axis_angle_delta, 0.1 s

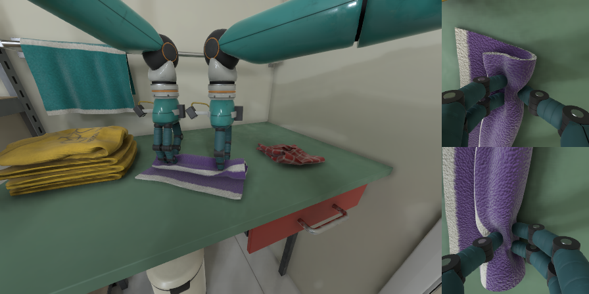R 531 -3 892, -5 0 -100, 99 -12 -5, 8, tips 0 -23 146, 12 4 146, -12 2 146. L 558 127 891, -5 0 -100, 99 -15 -5, 11, tips 0 11 144, 12 -17 146, -12 -18 146. Base. Head 0 24. Camera 200 0 1074, 91 0 -41, 0 -100 0

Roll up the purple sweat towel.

right position: -0.5 -0.1 0.5; rotation: -0.08 -1.00 0.00 6.0; gripper: 0.1; thumb: 0.0 1.3 -0.4; index: 0.0 -0.8 -0.4; middle: 0.0 -0.9 -0.4
left position: -0.3 0.1 0.5; rotation: -0.15 -0.99 0.00 6.6; gripper: 0.0; thumb: 0.0 -0.7 -0.3; index: 0.0 0.6 -0.2; middle: 0.0 0.8 -0.3
base: 0.0 0.0 0.0
